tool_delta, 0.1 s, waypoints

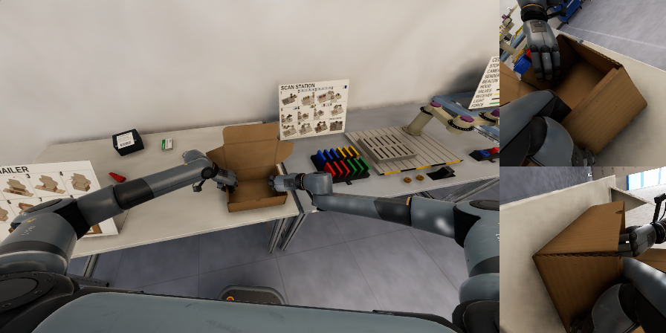R 128 634 439, -11 73 67, -99 0 -15, 14, tips 16 31 123, 25 61 124, 6 61 123, -14 59 121. L -97 637 406, -7 99 10, -99 -6 -9, 3, tips 16 -35 123, 24 -55 125, 6 -54 125, -13 -53 120. Base. Head 4 50. Camera 666, 0 76 65, 100 0 0

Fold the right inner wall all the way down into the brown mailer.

R505499505500496499486t499504499i500501500m500501501r500500500 L499499501500500501497t504468485i499518491m500507497r500503499 B500500500 E497500
